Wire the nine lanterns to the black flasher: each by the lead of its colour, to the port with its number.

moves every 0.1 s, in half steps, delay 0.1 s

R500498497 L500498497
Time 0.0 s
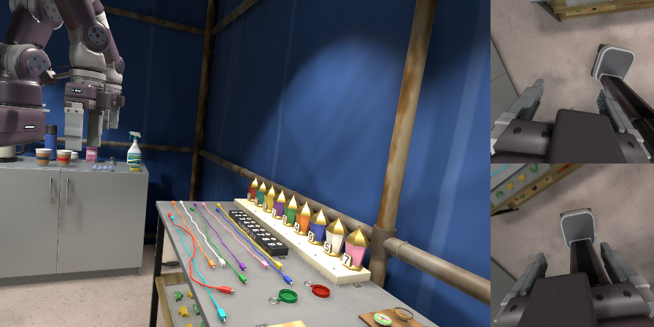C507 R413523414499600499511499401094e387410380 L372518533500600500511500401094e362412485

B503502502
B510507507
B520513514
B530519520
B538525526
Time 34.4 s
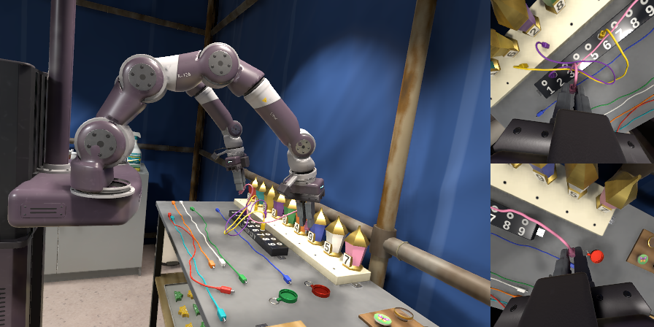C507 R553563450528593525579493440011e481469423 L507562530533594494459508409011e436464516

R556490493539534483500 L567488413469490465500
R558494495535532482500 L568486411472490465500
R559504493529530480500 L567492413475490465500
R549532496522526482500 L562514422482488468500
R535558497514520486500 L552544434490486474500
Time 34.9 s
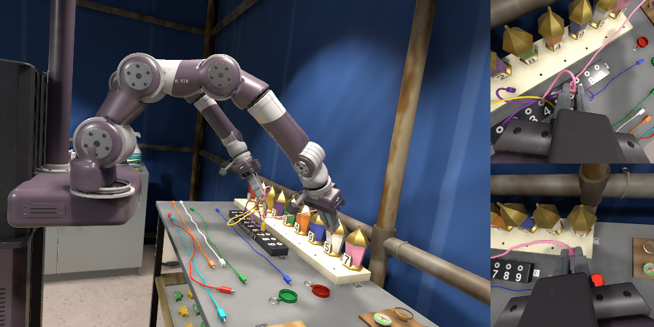C507 R569564448552576539558503418011e483479419 L525562507560577478470497405011e437474509

R517572498506510489500 L529570460496486482500
R502572501 L510584485502488488500
R495558503500500497500 L497572498505492494500
R493542505 L494552501504494498500
R495520503 L494526501
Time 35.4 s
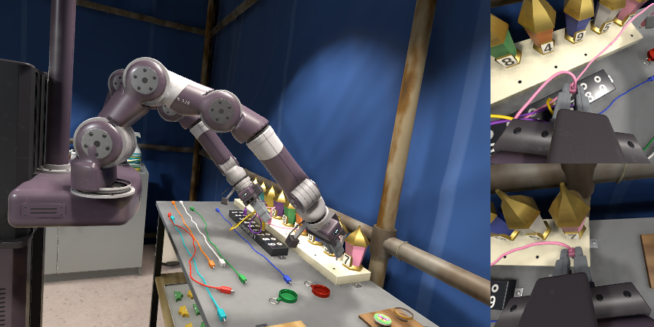C507 R572581448558572539554502416011e485495419 L529581502568571485479500402011e437494505

L496508499501500498500
hold
hold
hold
hold
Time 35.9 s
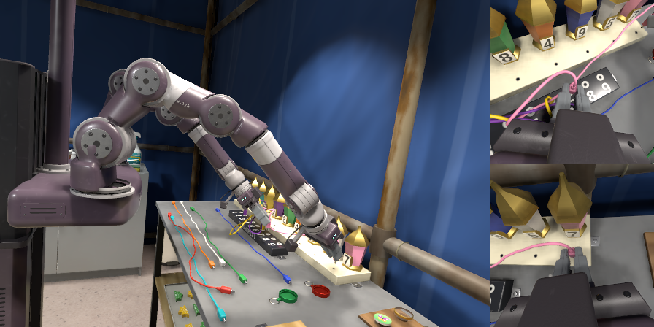C507 R572582448557572539554502416011e485496419 L529582502569571486479501402011e436496505

L499500502
R496498502
hold
hold
hold
R496506502 L498506503
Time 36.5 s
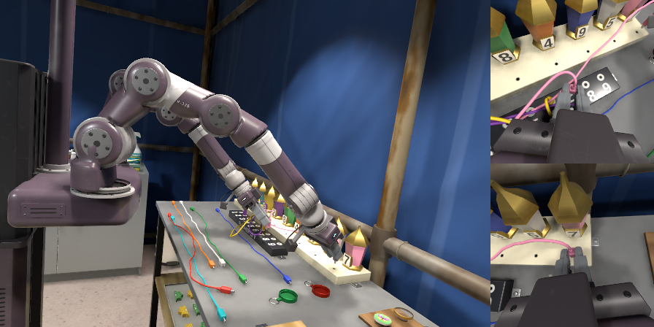C507 R572582448557572539554502416011e485496419 L529583502569571486479501402011e436496505

R496514502 L499512504
R497512500 L499512504
R499506502 L499508502
R497508500 L497508500
R497510500 L497512500
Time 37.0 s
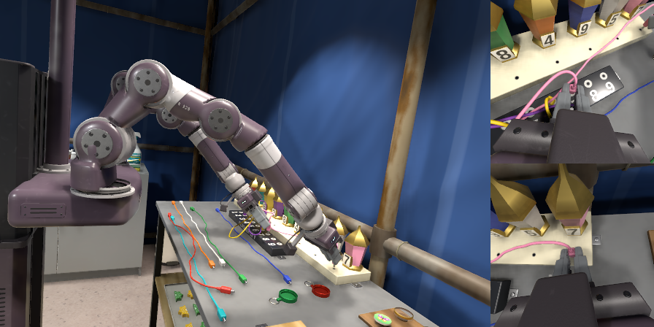C507 R572585448557572539554502416011e485499419 L529585502569571486479501402011e437499505

R497516500 L497518500
R497522500 L497524500
R497532500 L497534500e512522502
R497540500 L499540502500498503500
R497534500 L499534502
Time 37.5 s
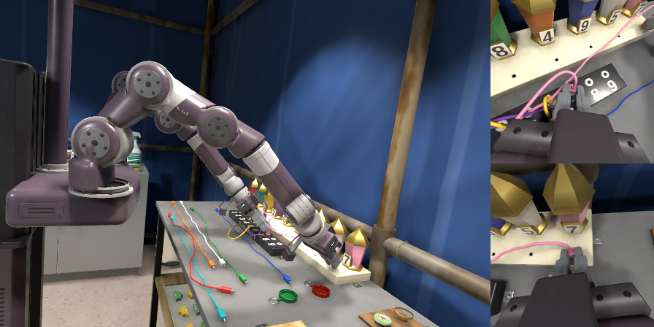C507 R572588448559571539554501416011e485504419 L529589502571569485479501402011e437504505

R497530500 L499532502
R497518500 L499518502
R497504500 L499506502
R497500500 L499502502
hold
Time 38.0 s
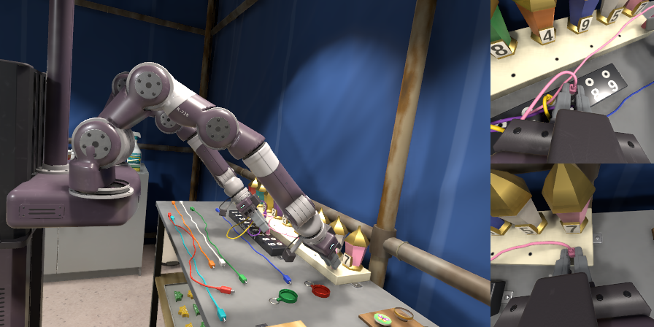C507 R572588448558572539554502416011e485502419 L529589502569571486479500402011e437501505

hold
R497500500499500502514 L499502502500500500512
hold
hold
hold
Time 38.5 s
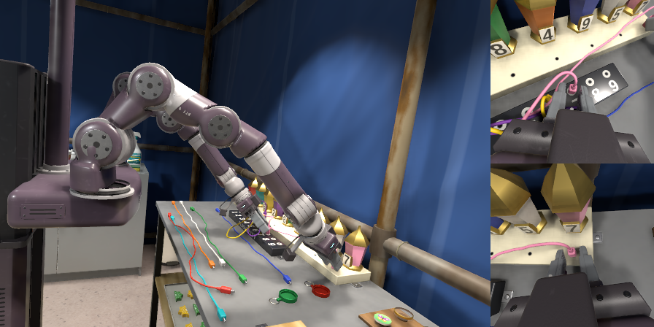C507 R572589448557572538554502416025e485502419 L529589502569571486479500402023e437502505

R496492499 L494494501
R492474497501500498500 L490472503498502499500
R487454494 L485444503494506498500
R482432491500496500500 L478420505490516497500
R479420488498492503500 L473408509487528497500
